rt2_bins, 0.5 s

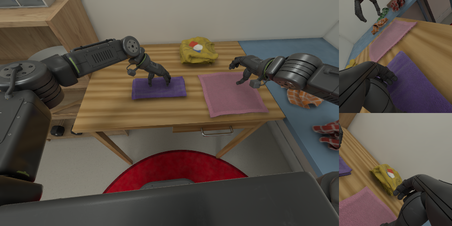R 498 -304 911, 34 7 -94, 92 18 35, 55, tips 13 5 104, 17 73 105, 4 73 105, -10 73 102, -23 74 92. L 571 -3 816, 0 -2 -100, 3 100 -2, 65, tips 13 0 105, 18 -78 106, 4 -78 105, -11 -79 102, -23 -80 90. Base. Head -6 57. Camera 123 -8 1263, 54 -5 -84, -10 -100 0

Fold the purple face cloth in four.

0 128 128 128 128 128 128 82 128 128 128 128 128 128 128 128 128 128 128 128 128 128 128 127 128 122 128 128 127 50 128 128 128 128 128 128 128 128 128 128 128 128 128 128 128 128 128 128 128 128
